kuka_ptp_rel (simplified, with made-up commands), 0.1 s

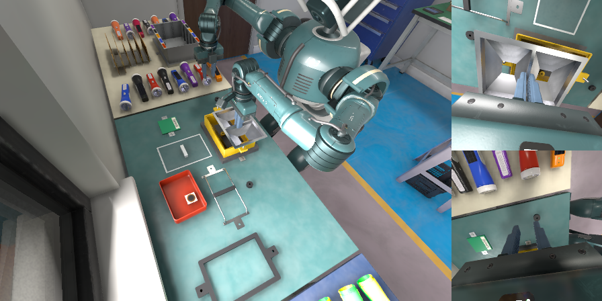R joints 124 64 -114 126 -74 88 149, 351 -253 134, 0 -1 -100, -100 0 0, 29. L joints 101 28 -87 112 101 -94 -95, 373 60 137, 0 1 -100, 0 -100 -1, 5. Torso joints 246. Base. Camera 677 506 690, -30 -52 -80, -90 44 5

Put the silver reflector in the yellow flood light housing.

R: PTP_REL {A1 0.03, A2 -0.08, A3 0.03, A4 -0.04, A5 0.06, A6 0.03, A7 0.03}
L: PTP_REL {A1 -1.28, A2 -2.61, A3 -0.93, A4 -1.50, A5 -1.60, A6 1.11, A7 0.91}
L: GRIP(0.0)
